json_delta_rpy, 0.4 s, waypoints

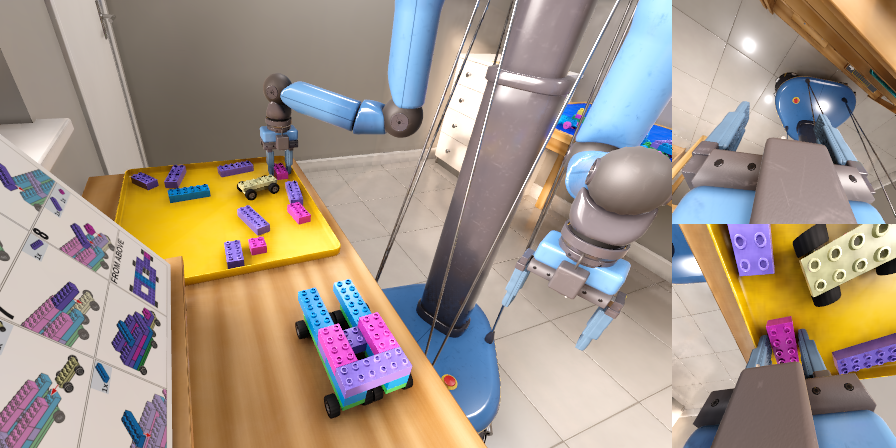R 218 -473 20, 0 0 -100, 92 -40 0, 40. L 296 261 94, 0 0 -100, 0 -100 0, 94. Base. Camera 773 262 472, -61 -55 -57, -70 71 7

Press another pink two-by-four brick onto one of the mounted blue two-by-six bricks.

{"right": {"position": {"x": 0.0, "y": 0.0, "z": 0.3}, "rotation": {"roll": -0.1, "pitch": 0.0, "yaw": 0.5}, "grip": 0.00}, "left": {"position": {"x": 0.2, "y": 0.4, "z": 0.5}, "rotation": {"roll": 0.2, "pitch": -0.8, "yaw": -0.1}}, "base": {"forward": 0.4, "left": 0.4, "turn_left": 0.0}}
